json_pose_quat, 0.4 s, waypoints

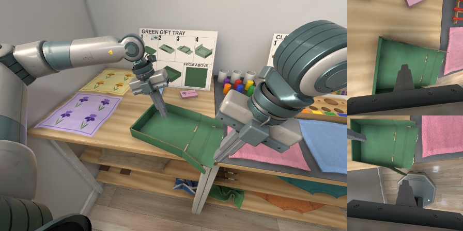R 365 -9 130, 2 25 -97, -10 -96 -25, 0. L 530 213 64, 2 -35 -94, 23 -91 34, 0. Base. Head 20 42. Camera 133 29 450, 70 25 -67, 34 -94 0
{"right": {"position": [0.365, -0.009, 0.130], "rotation": [0.126, -0.991, 0.052, -0.003], "gripper": 0.000}, "left": {"position": [0.530, 0.213, 0.064], "rotation": [0.175, 0.977, 0.117, -0.011], "gripper": 0.000}, "base": [0.000, 0.000, 0.000], "head": [0.349, 0.734]}

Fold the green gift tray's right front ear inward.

{"right": {"position": [0.358, 0.045, 0.087], "rotation": [0.125, -0.991, 0.055, -0.006]}, "left": {"position": [0.517, 0.230, 0.029], "rotation": [0.215, 0.975, -0.054, -0.012]}, "head": [0.349, 0.732]}
